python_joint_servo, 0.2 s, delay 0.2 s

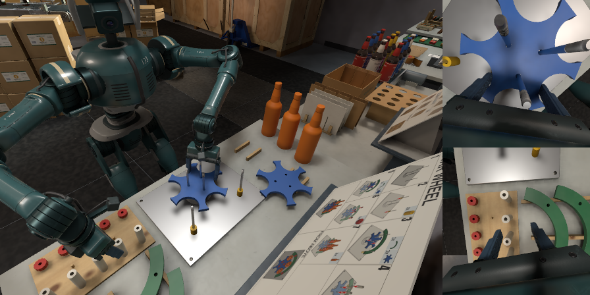R joints 89 60 -89 73 -75 87 -82, 514 -380 130, -3 27 -96, 100 9 0, 60. L joints 102 15 -119 92 -79 55 7, 470 6 63, 7 -16 -98, -91 -42 0, 98. Torso joints 371. Base. Camera 905 -425 724, -48 59 -65, 76 65 3
right.servo_j([1.546, 1.044, -1.559, 1.280, -1.305, 1.521, -1.436])
right.gripper.move(0.060)
left.servo_j([1.780, 0.258, -2.069, 1.604, -1.385, 0.956, 0.125])
left.gripper.move(0.098)
torso.move(0.371)
base.move(0.000, 0.000, 0.000)

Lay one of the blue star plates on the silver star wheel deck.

left.servo_j([1.756, 0.252, -2.084, 1.598, -1.413, 0.930, 0.139])
left.gripper.move(0.088)
